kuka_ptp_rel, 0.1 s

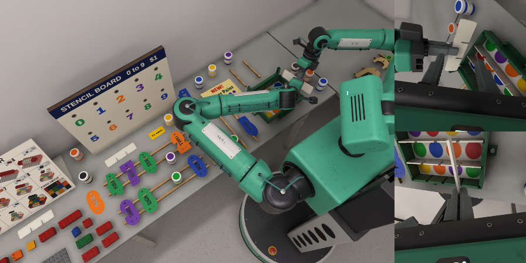R joints 80 66 -75 125 -76 85 -131, 440 -243 147, -11 30 -95, 14 -94 -32, 2. L joints 96 14 -95 130 48 -52 -23, 387 -165 202, 28 -73 -62, -28 56 -78, 52. Torso joints 571. Base. Camera 4 526 1221, 40 -20 -89, -55 -83 -7

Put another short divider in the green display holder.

R: PTP_REL {A1 1.03, A2 -3.20, A3 -2.33, A4 -0.84, A5 -2.80, A6 1.75, A7 3.96}
R: GRIP(0.0)
L: PTP_REL {A1 0.98, A2 3.37, A3 -0.58, A4 0.94, A5 2.90, A6 0.35, A7 -0.94}
L: GRIP(55.9)
SET_torso({t1 -0.9})
